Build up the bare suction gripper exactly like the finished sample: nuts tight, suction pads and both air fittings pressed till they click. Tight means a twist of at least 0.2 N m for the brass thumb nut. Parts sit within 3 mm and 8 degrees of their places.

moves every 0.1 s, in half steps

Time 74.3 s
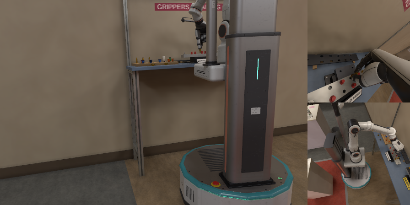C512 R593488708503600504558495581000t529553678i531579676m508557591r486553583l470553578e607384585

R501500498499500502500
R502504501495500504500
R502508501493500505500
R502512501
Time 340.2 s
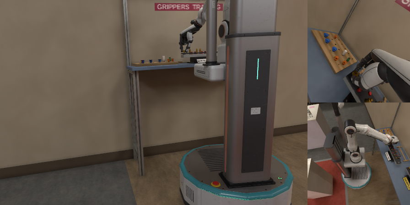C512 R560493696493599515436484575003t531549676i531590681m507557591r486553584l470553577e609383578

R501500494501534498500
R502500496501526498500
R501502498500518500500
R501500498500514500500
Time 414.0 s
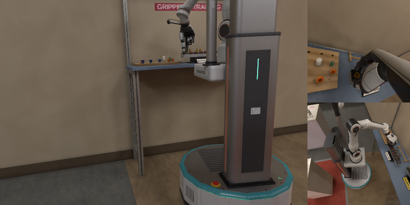C512 R558494695500600502530498595034t521539677i534594678m509594677r487557584l469556576e605384584

R503496499r500500504l501499506
R502488501m500498500r500501505l501500503
R504480502l501500502
R504472502r500500503l500500503
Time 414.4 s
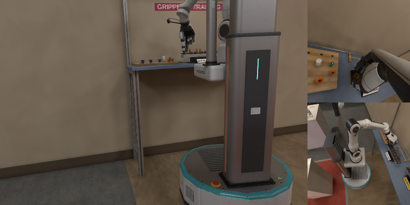C512 R558492696500600502530498595033t521540677i534593678m509593678r486558591l470556581e605384584

R502472501r500500503
R501482498r500499502
Rl501500501
hold
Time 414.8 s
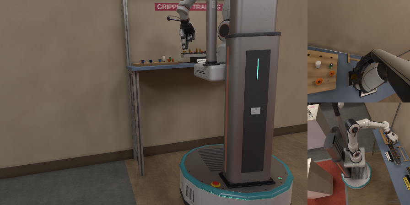C512 R558488696500600502530498595032t521540677i534593678m509593678r486557594l470556584e606383582

hold
R500498500500494500500t500501500i500499500
R500498500500484500500t500505499i499497499m500498499r500500499l500500499
R503500499500474500500t500501500i500499500m500499500r499500500l500500501
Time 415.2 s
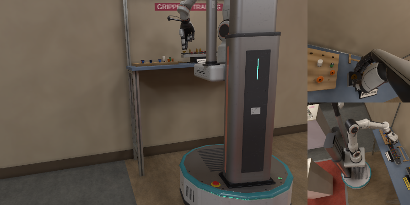C512 R558488696500600502522498598029t521542676i533592678m509592677r486557593l470556584e607383582

R504500497500468500500
R503498499499470502500r500500501l500500501
R503498499501476503500
R503498499502480501500
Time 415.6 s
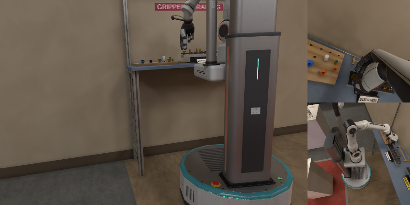C512 R558489696500600501501499600030t521541677i534592678m509592678r486557594l469556585e608383579

R503498499502480501500
R502498501500480500500
R501500498499480502500
R501500498501480503500
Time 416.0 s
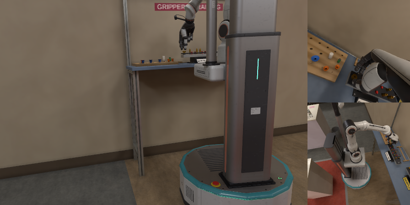C512 R558489696500600501485499599030t521541677i534592678m509592678r486557594l469556585e609383578

R503500499502480501500
R503498499500480500500
R501498498499480502500
R502498501499480502500
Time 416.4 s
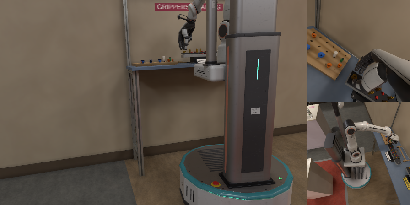C512 R558489696500600501470499595030t521541677i534592678m509592678r486557594l469556585e609383577

R503500499500480500500
R503500499502480501500
R501500498501480503500
R501500498499480502500
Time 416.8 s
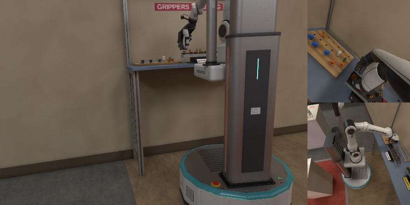C512 R558489696499600502456498590030t521541677i534592678m509592678r486557594l469556585e609383578

R503500499500478500500
R503500499500478500500
R502498501500480500500
R500498500499480502500
